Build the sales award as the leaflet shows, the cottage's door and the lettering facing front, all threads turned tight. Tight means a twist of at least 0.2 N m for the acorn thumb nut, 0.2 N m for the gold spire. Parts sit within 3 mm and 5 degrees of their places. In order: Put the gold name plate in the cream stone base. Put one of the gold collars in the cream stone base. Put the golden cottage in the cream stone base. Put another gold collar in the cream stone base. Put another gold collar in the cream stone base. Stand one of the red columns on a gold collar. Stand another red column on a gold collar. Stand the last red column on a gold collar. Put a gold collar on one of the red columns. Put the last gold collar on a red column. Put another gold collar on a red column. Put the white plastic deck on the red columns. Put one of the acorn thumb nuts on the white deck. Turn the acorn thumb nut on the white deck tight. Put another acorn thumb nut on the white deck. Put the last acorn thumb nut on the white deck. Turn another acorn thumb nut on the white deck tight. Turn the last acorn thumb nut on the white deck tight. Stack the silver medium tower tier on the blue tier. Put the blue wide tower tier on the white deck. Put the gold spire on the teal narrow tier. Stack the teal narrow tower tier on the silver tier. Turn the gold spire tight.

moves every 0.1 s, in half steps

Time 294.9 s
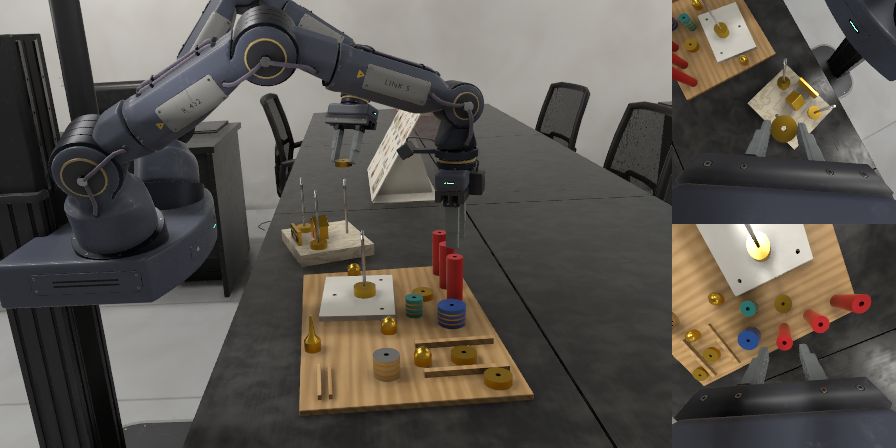C518 R542587493500600500536500593044e470502477 L495571585477590462415500553037e443474608

L499530464
L498530479
L499524492
L498522499
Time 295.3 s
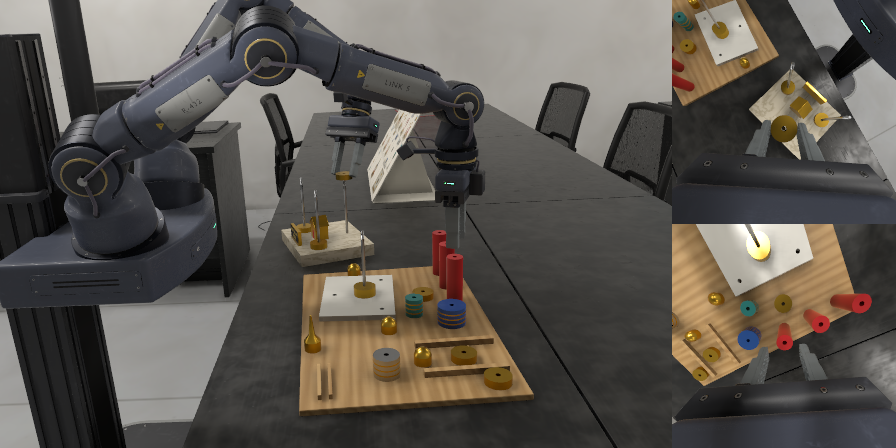C518 R542587493500600500536500593044e470502477 L495577580477590462415500553037e447476606

L497520500
L497520500
L497518500
hold
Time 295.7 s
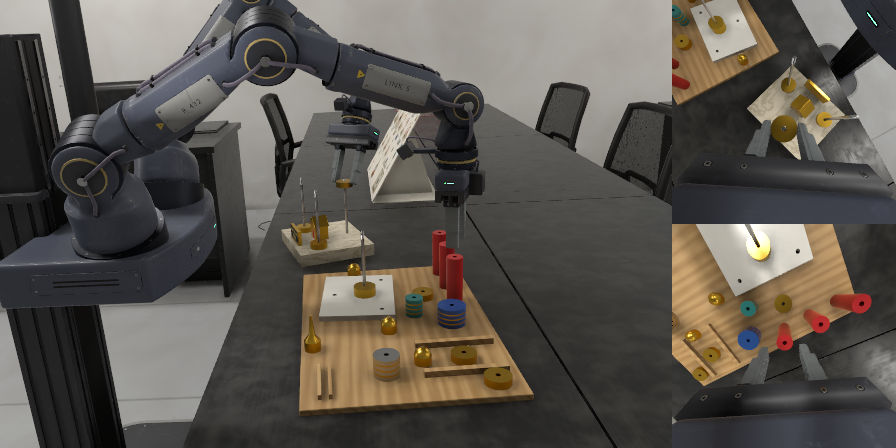C518 R542587493500600500536500593044e470502477 L495581580477590462415500553037e449477606

L497502500
hold
L498500499
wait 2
L497520500
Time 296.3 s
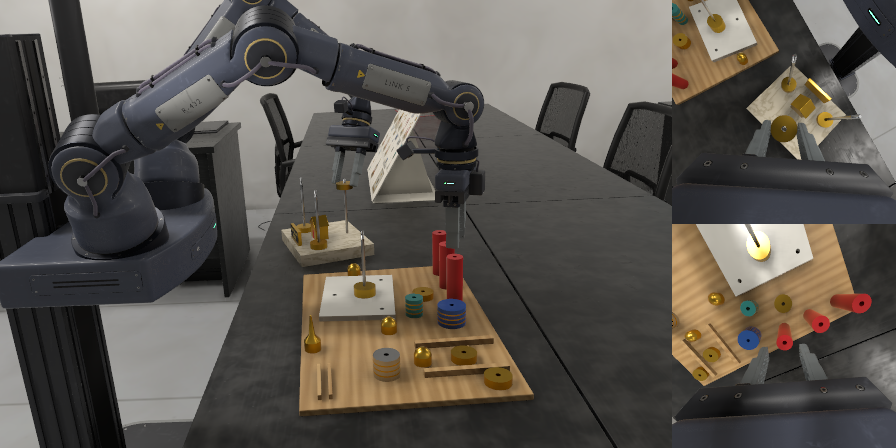C518 R542587493500600500536500593044e470502477 L495582580477590462415500553037e449478606

L497544500
L497568500
L500578500
L498584499
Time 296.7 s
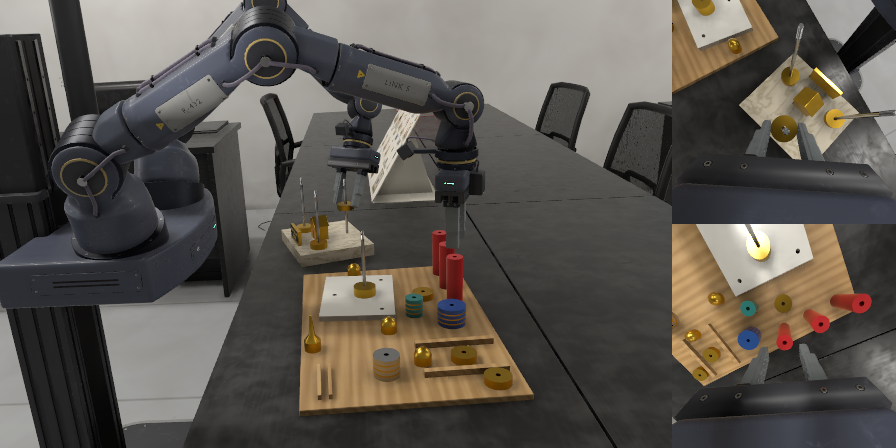C518 R542587493500600500536500593044e470502477 L495596580476590462415500553037e455484606

L498582499
L497564500
L499544502500500500513
L499520502
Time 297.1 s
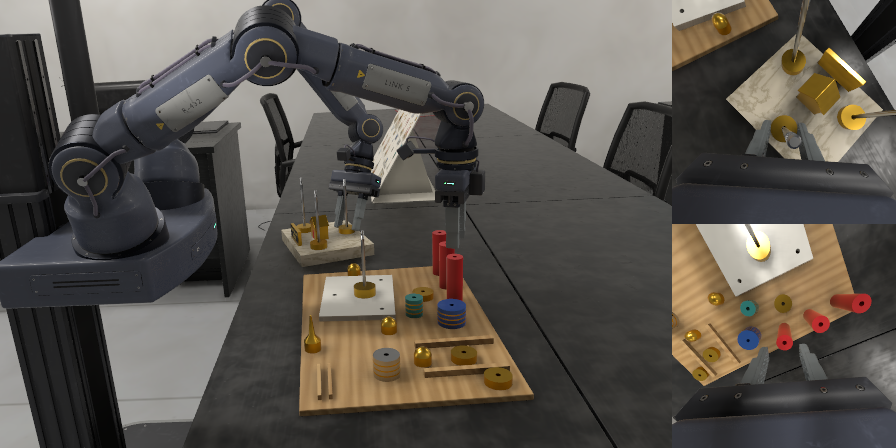C518 R542587493500600500536500593044e470502477 L495609580476589462415500553037e462492607

L500506500
L498500499
hold
hold
L498494499
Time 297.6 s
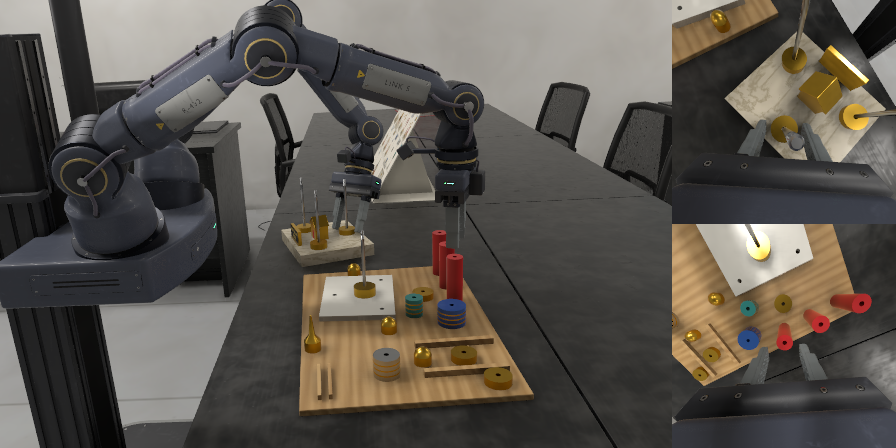C518 R542587493500600500536500593044e470502477 L495609580476590462415500553050e463493607

L498474499
L498450499
L497418500
L497396500
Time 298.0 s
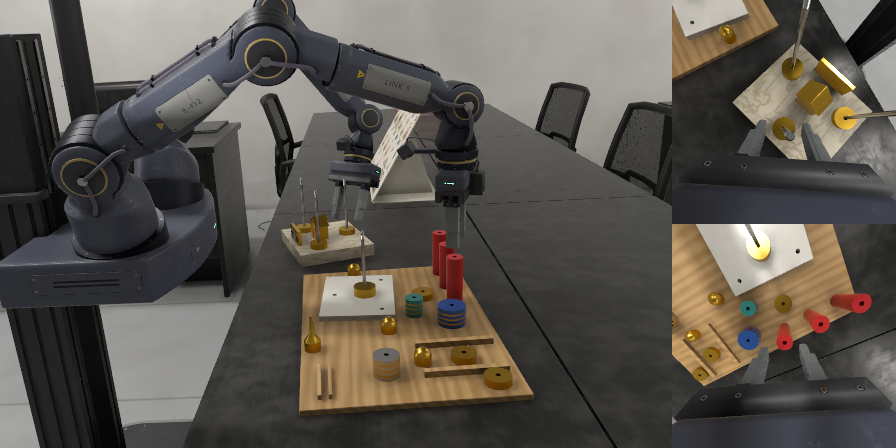C518 R542587493500600500536500593044e470502477 L495600580476590462415500553050e458487606

L498382499
L501382496500498500500
L513390482500492500500
L530408462500486500494
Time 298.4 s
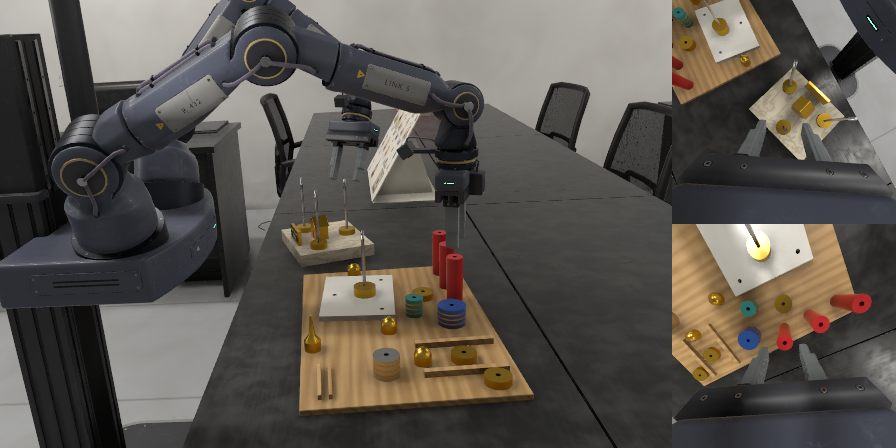C518 R542587493500600500536500593044e470502477 L495579579477590462415500552050e447476605

L550452435500478500500
L567492415500470500500
L573522407500466500500
L574528405500464500500
